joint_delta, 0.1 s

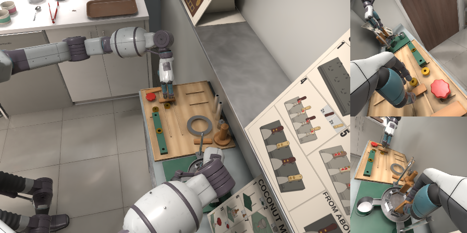R joints 120 51 -91 77 118 -57 -42, 866 -268 170, 4 7 -100, 49 87 8, 0, tips 21 44 153, 25 69 155, 9 55 79. L joints 91 41 -50 73 98 -87 -66, 819 256 79, 2 -2 -100, 1 100 -2, 34, tips 21 -31 153, 30 -86 154, 6 -85 154. Torso joints 420. Base. Camera 633 -705 1027, 16 63 -76, 98 -22 2

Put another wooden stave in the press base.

R501501499502498501502500t501511497i502489496m500500500 L496495496481495495490499t500500500i500500500m500500500 B500500500
